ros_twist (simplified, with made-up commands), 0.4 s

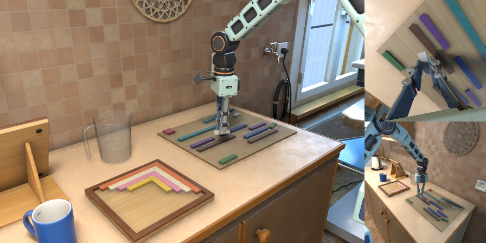R 551 -41 87, 0 0 -100, 79 -61 0, 17. Base. Camera 38 783 513, 59 -71 -39, -77 -64 -1

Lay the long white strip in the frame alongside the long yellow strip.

twist: {linear: {x: 0.002, y: 0.217, z: 0.001}, angular: {x: 0.01, y: 0.00, z: -0.73}}
gripper: {position: 0.012}
cmd_vel: {linear: {x: 0.000, y: 0.000}, angular: {z: 0.000}}
